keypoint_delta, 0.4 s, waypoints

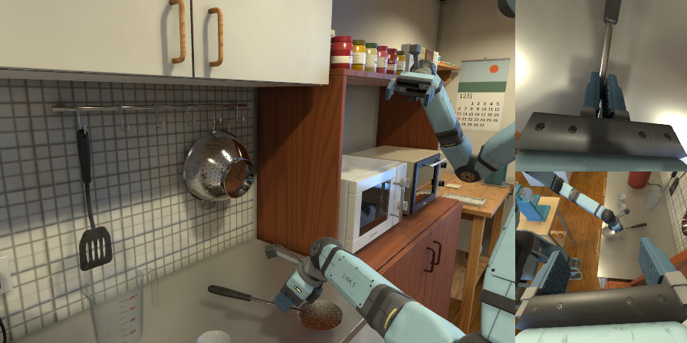R 425 -5 1018, -54 42 -73, -83 -15 53, 94. L 63 480 756, -53 81 23, 40 0 92, 8. Camera 541, 0 21 98, 100 -1 0

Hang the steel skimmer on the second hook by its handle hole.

R500500500 L466361461493491509497492526
